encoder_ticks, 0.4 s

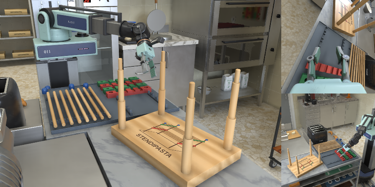R joints -35 86 67 67 -42 -56 19, 702 307 120, 74 -16 -65, 29 -80 52, 49. Torso joints 701. Base. Camera 1680 -160 437, -86 37 -36, 40 92 0
1645,3026,67,67,1567,1408,2259,49,701,0,0,2048

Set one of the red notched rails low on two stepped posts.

1642,3021,51,51,1624,1447,2465,49,701,0,0,2048
